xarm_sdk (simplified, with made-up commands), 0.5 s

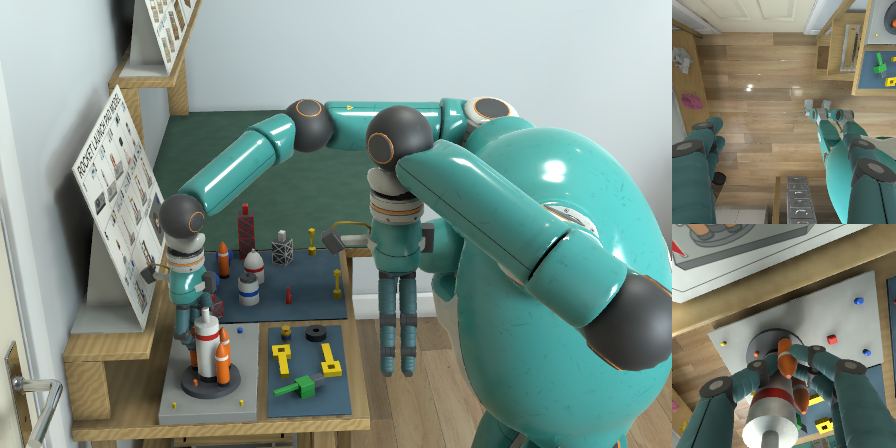R 563 -2 94, -1 -2 -100, -25 -97 3, 9, tips 0 -12 143, 12 14 145, -12 13 145. L 259 391 369, 0 0 -100, 0 -100 0, 126, tips 0 75 145, 12 -74 147, -12 -74 147. Base. Camera 338 1277 941, -1 -90 -44, -100 1 0
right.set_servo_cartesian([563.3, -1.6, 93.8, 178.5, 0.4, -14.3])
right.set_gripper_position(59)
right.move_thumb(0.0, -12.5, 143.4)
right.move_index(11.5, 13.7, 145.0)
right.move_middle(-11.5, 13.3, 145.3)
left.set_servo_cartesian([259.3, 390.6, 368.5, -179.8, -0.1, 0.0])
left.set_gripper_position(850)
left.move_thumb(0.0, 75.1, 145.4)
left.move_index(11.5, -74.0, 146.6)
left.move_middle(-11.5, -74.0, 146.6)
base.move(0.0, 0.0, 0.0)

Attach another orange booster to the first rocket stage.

right.set_servo_cartesian([563.0, -1.5, 79.4, 178.3, 0.3, -14.3])
right.set_gripper_position(0)
right.move_thumb(0.0, 15.4, 126.9)
right.move_index(11.5, -8.8, 134.2)
right.move_middle(-11.5, -9.5, 134.3)
base.move(0.0, -0.1, 0.0)
